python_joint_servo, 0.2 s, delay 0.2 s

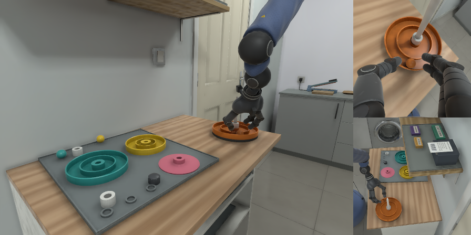R joints 130 23 -141 139 -73 -20 -49, 634 -292 914, 46 -40 -79, -47 -87 16, 52, tips 0 -38 177, 15 33 177, -15 40 178. Torso joints 593. Base. Camera 149 389 1167, 78 -57 -27, -59 -81 0
arm.servo_j([2.272, 0.395, -2.461, 2.428, -1.280, -0.342, -0.855])
arm.gripper.move(0.052)
arm.move_thumb(0.000, -0.038, 0.177)
arm.move_index(0.015, 0.033, 0.177)
arm.move_middle(-0.015, 0.040, 0.178)
torso.move(0.593)
base.move(0.000, 0.000, 0.000)

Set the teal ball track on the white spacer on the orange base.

arm.servo_j([2.301, 0.311, -2.371, 2.399, -1.261, -0.261, -0.873])
arm.gripper.move(0.117)
arm.move_thumb(0.000, -0.071, 0.176)
arm.move_index(0.015, 0.069, 0.178)
arm.move_middle(-0.015, 0.069, 0.178)
torso.move(0.594)
